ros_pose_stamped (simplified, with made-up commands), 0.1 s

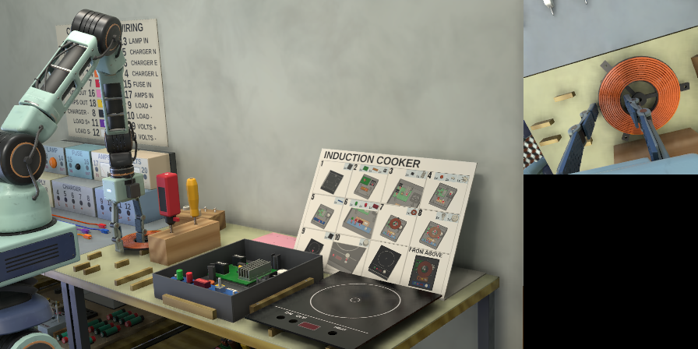R 440 188 30, 0 0 -100, 100 -1 0, 59. Base. Camera -723 -1419 613, 71 67 -21, 67 -74 -7
pose: {position: {x: 0.4399, y: 0.1881, z: 0.0303}, orientation: {x: 0.709, y: 0.705, z: -0.001, w: 0.002}}
gripper: {position: 0.0588}
base: {forward: 0.0000, left: 0.0000, turn_left: 0.000}

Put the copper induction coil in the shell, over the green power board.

pose: {position: {x: 0.4398, y: 0.1878, z: 0.0304}, orientation: {x: 0.706, y: 0.708, z: -0.001, w: 0.002}}
gripper: {position: 0.0368}
